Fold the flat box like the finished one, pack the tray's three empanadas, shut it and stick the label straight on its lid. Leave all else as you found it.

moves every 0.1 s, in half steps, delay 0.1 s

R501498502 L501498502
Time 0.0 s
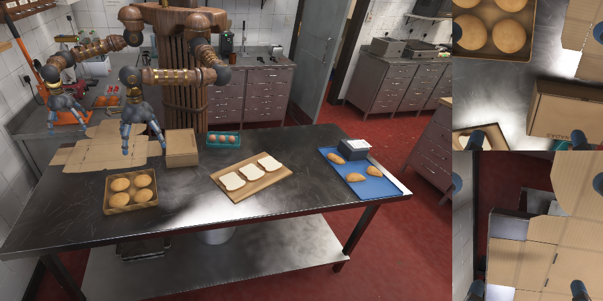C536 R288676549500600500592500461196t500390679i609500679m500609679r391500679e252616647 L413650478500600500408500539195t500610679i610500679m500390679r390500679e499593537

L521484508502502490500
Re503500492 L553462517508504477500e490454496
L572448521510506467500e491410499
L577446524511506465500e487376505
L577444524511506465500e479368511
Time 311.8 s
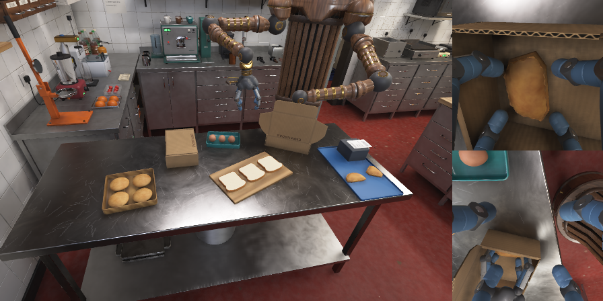C536 R541655587513599495574493566109t500436679i565500679m500564679r436500679e481564679 L590698567476597508587518545085t500553678i553500678m500448678r442500678e708603562

L503496501
L509472501i503500500r494501501e507482495
L517444499i502499501e518468490
L526420500t500501500m500499500r503500500e528460488
L536410502500500500500i499500500r506500500e536452487
L556418494498500496500t500501501m500498500r507500500e545446489
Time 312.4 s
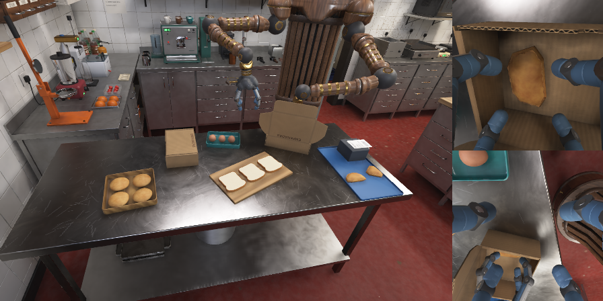C536 R541655587513599495574493566109t500436679i565500679m500564679r436500679e481564679 L593687566475597508587518545086t500553678i555500679m500448678r437501679e713597560

L578438489499500492500t500502501i500501500m500498500r505500500e555454496
L591462483498500490500i501500500e562464502
L600482479497500488500t500502500m500498500r501500500e563466506
L604488478497500488500i501500500e563470510
L604488479497500488500i502500500m500498500r499500500e565472514
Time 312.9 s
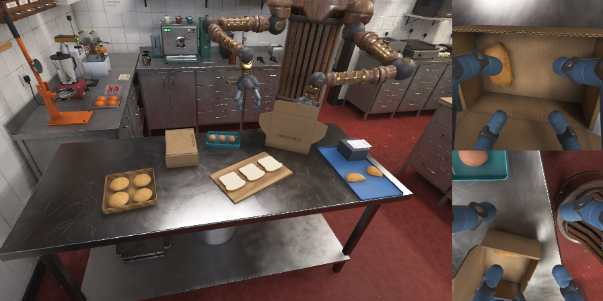C536 R541655587513599495574493566109t500436679i565500679m500564679r436500679e480564679 L614673562482598505588514545090t500555679i555500679m500445679r444500679e730584560

L602490480496502486500t500501500e563470515
L602490478496502486500t500501500e556466515
L601490477496502486500e555466518
L600490470497504488500e554466520
L597490463498510490500e551470522
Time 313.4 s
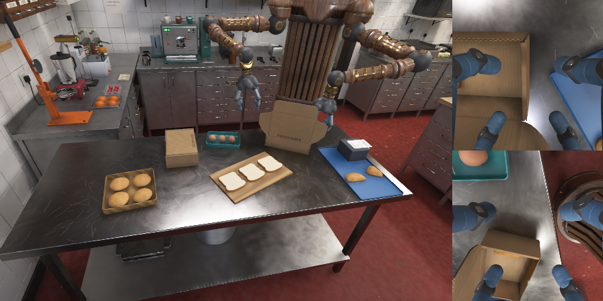C536 R541655587513599495574493566109t500436679i565500679m500564679r436500679e480564679 L643670556493600501590506544094t500557679i557500679m500443679r443500679e749575565

L593492454498516490500t500501500i501500500m500499500r499500500e546474522
L583494445497524493500e539478520
L574496438498530496500e534478518
L561502433499532498500e517486510
L550504429499534498500e509494505
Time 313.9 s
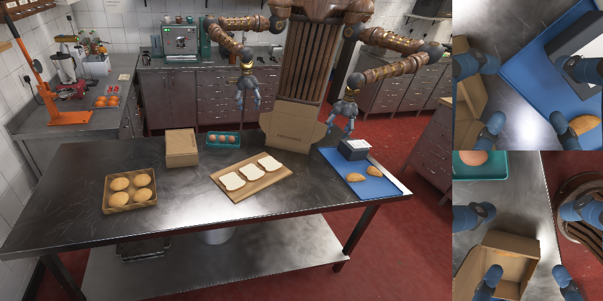C536 R541655587513599495574493566109t500436679i565500679m500564679r436500679e481564679 L667669542499600500597501526095t500558679i558500679m500443679r443500679e763567572

L540506424499536498500e494500496
L532510423499534498500e488504492
L525514422498534501500e479510487
L519514418498536501500
L519518416497536499500
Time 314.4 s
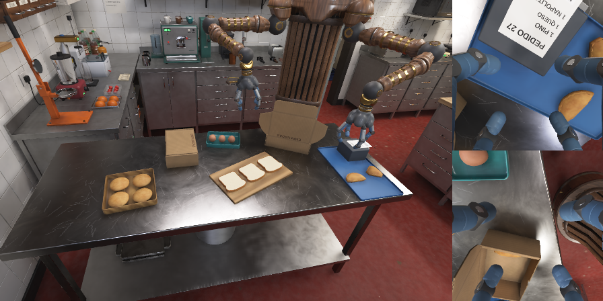C536 R541655586513599495574493566109t500436679i565500679m500564679r436500679e480564679 L678672520500600501600500492095t500558679i558500679m500443679r443500679e763567572

L516518415497534499500
L514520416497534499500e454524478
L514520416497534499500e449522478
L514520416498534501500e441526475
L513520423498532501500
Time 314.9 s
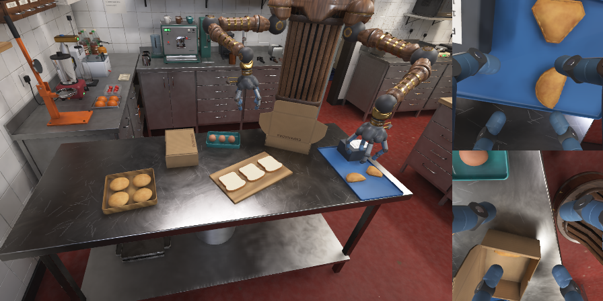C536 R541654586513599495574493566109t500436679i565500679m500564679r436500679e480564679 L683677496500600501591500459095t500558679i558500679m500443679r443500679e752573566

L508508453496520500500
hold
hold
L500498504
L494504502t500498500i498500500m500502500r502500500
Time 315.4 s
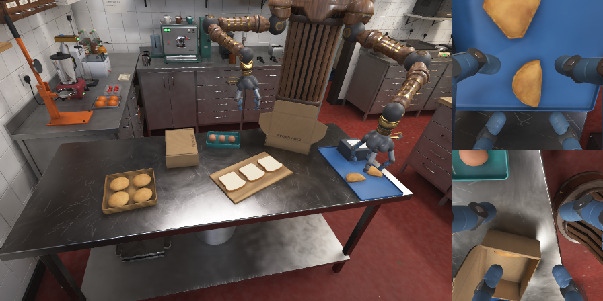C536 R541655586513599495574493566109t500436679i565500679m500564679r436500679e480564679 L684680484500600500584500445095t500558679i558500679m500443679r443500679e746577564

L469534494t500496499i495500499m500505499r506500499
L446562486t500498500i498500500m500502500r502500500
L457576490t500496499i494500499m500505499r506500499e429550487
L481574497t500501501i501500501m500499501r498500501e450544495
L496556502t500501500r498500500
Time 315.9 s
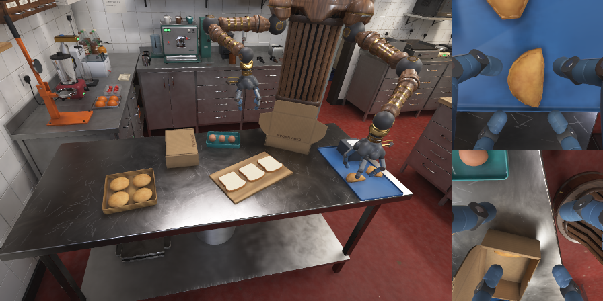C536 R541655586513599495574493566109t500436679i565500679m500564679r436500679e481564679 L676692482500600501584500446089t500555678i554500678m500446678r446500678e735585561

L502536506
L503514503i501500500
hold
L501502502i501500500
Lm500499500
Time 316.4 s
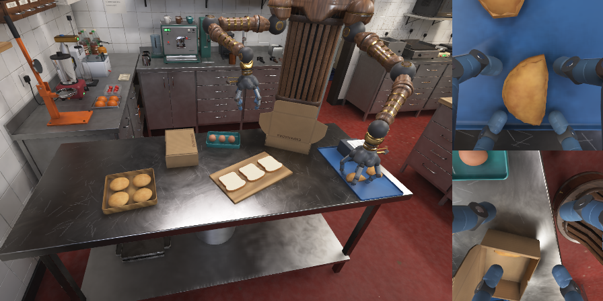C536 R541654587513599495574493566109t500436679i565500679m500564679r436500679e480564679 L676700482500600500584500446091t500556679i555500679m500445679r444500679e732590562

Lt500498500i497500500m500503500r502500500
Lt500496500i495500500m499505500r504500500
Lt500496500
Lt500496500i495500500m500505500r504500500
Lt500496500i495500500m500505500r504500500
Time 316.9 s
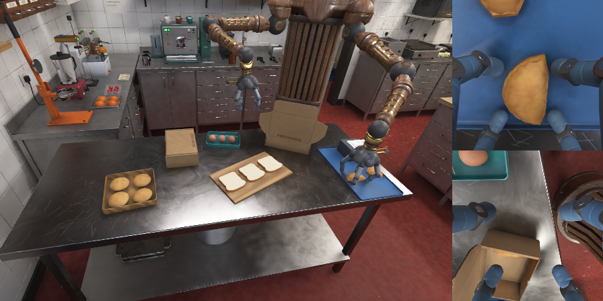C536 R541655587513599495574493566109t500436679i565500679m500564679r436500679e481564679 L676700482500600500584500446085t500552679i552500679m500447679r448500678e732590562

Lt500496500i495500500m500506500r504500500
Lt500496501i495500500m500506500r504500501
Lt500496501i494500500m500506500r504500501
Lt500495500i494500500m500506500r505500500
Lt500494500i494500500m499506500r506500500
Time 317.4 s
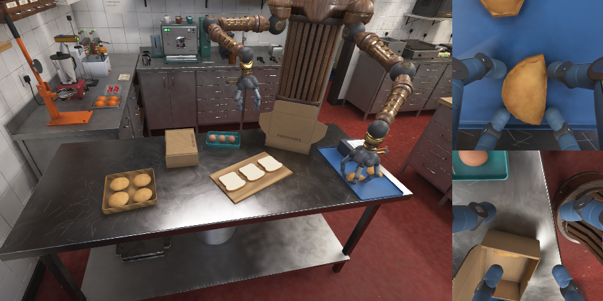C536 R541655587513599495574493566109t500436679i565500679m500564679r436500679e480564679 L676700482500600500584500446074t500546679i548500679m501452679r453500679e732590562

Lt500494500i494500500m499507500r506500500
Lt500499499i494500499m499502499r501499499
Lt500497498i494500498m500507497r505499498
Lt500494497i490500496m500512496r509499496
L501500502t500491497i487500495m500515495r514499495
L501490502r512499496
